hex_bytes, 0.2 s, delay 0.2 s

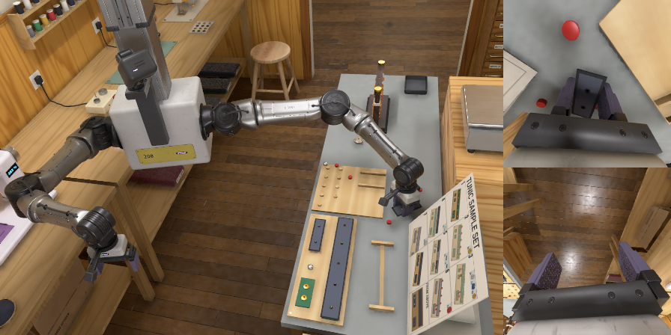R -504 1007 767, 0 100 0, -100 0 -1, 94. L 382 1231 1093, -1 100 0, -35 0 94, 39. Base. Camera 1243, -8 66 74, 99 12 0

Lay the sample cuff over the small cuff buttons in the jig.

80080080080080080000080E8046A3800800800A48800800800
